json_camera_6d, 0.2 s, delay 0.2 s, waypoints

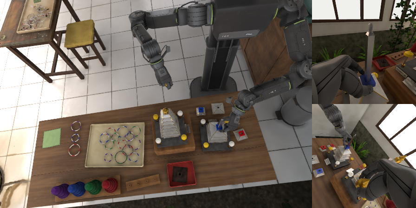R 57 -102 1035, 14 41 90, 44 79 -42, 18, tips 13 25 104, 20 54 105, 5 55 105, -9 36 47, -18 35 43. L 335 120 1085, -54 35 77, -4 -92 40, 15, tips 13 -20 104, 13 -57 105, 6 -38 53, -9 -35 47, -18 -35 43. Base. Camera 2073, -14 -41 -90
{"right": {"position": [0.057, -0.102, 1.035], "rotation": [0.888, -0.456, 0.068, 0.439, 0.793, -0.423], "gripper": 0.018, "thumb": [0.013, 0.025, 0.104], "index": [0.020, 0.054, 0.105], "middle": [0.005, 0.055, 0.105], "ring": [-0.009, 0.036, 0.047], "little": [-0.018, 0.035, 0.043]}, "left": {"position": [0.335, 0.120, 1.085], "rotation": [-0.843, -0.187, -0.504, -0.036, -0.916, 0.399], "gripper": 0.015, "thumb": [0.013, -0.020, 0.104], "index": [0.013, -0.057, 0.105], "middle": [0.006, -0.038, 0.053], "ring": [-0.009, -0.035, 0.047], "little": [-0.018, -0.035, 0.043]}, "base": [0.000, 0.000, 0.000]}

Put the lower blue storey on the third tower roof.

{"right": {"position": [0.057, -0.102, 1.035], "rotation": [0.887, -0.456, 0.075, 0.443, 0.791, -0.423], "gripper": 0.003, "thumb": [0.013, 0.037, 0.100], "index": [0.019, 0.048, 0.103], "middle": [0.006, 0.049, 0.102], "ring": [-0.009, 0.036, 0.046], "little": [-0.018, 0.034, 0.043]}, "left": {"position": [0.337, 0.126, 1.098], "rotation": [-0.843, -0.186, -0.505, -0.038, -0.915, 0.401], "gripper": 0.018, "thumb": [0.012, -0.017, 0.104], "index": [0.012, -0.060, 0.105], "middle": [0.006, -0.038, 0.053], "ring": [-0.009, -0.035, 0.047], "little": [-0.018, -0.034, 0.044]}, "base": [0.000, 0.000, 0.000]}
